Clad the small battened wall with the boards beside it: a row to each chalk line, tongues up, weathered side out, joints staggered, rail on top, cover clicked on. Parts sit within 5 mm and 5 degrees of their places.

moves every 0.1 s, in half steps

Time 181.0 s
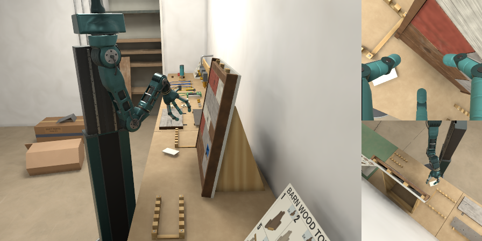C520 R498625610553585497521483404077t500453653i541524652m460523653e433617565

R476570513491470519500
R476568511491470521500
R476568511491470521500
R476568511491472521500
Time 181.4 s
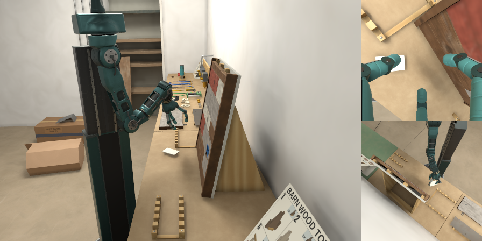C520 R492640613540592501545481412077t500453653i541524652m460523653e432617563

R475566509494472522500
R475564509494472524500
R475564509494472524500
R475564507494472522500
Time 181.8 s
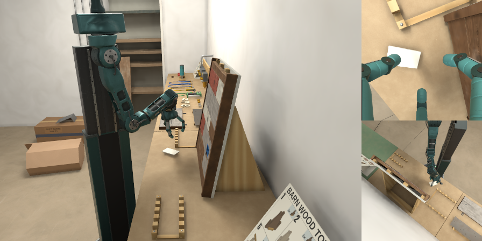C520 R486655615522597503565487425077t500453653i541524652m460523653e433617563

R475562507494474524500
R475558507494474524500
R474554505494476522500
R478546504496480518500
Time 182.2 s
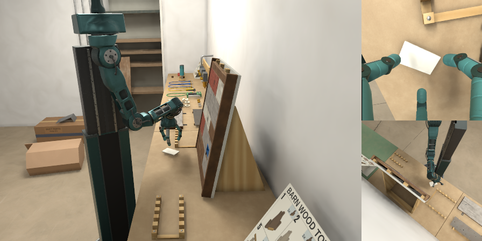C520 R480667616505600501579496439077t500453653i541524652m460523653e437616566

R482536503498484515500
R490518501
hold
R500500500500500500500
hold
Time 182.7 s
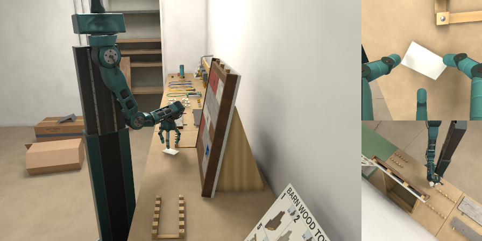C520 R478671616500600500582500443077t500453653i541524652m460523653e439615567

R500500500
Rt500511500i499500500
Rt500524502
Rt500527500
Rt500528496
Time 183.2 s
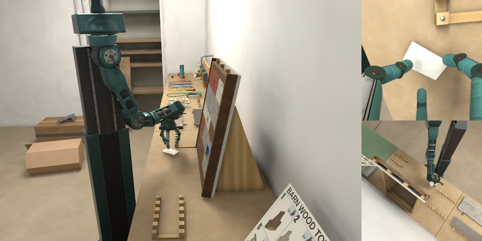C520 R478671616500600500582500443060t500478654i540523652m460523653e439615567

Rt500529492
hold
hold
hold
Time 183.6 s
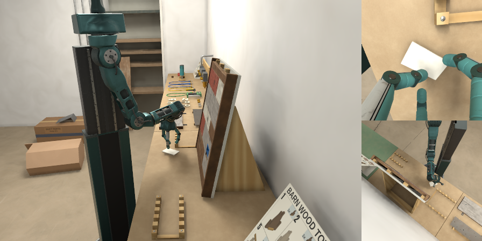C520 R478671616500600500582500443047t500503646i540523652m460523653e439615567

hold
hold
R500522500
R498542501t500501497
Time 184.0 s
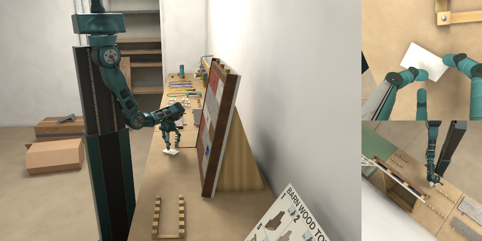C520 R478674616500600500582500443047t500503646i540523652m460523653e439615568

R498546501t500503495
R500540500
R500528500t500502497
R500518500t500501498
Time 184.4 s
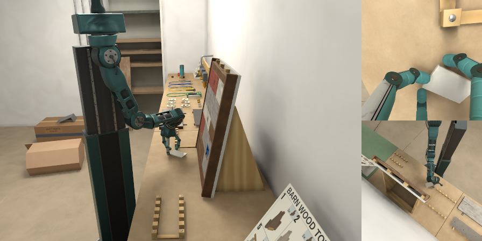C520 R478682616500600500582500443050t500506641i540523652m460523653e439615568

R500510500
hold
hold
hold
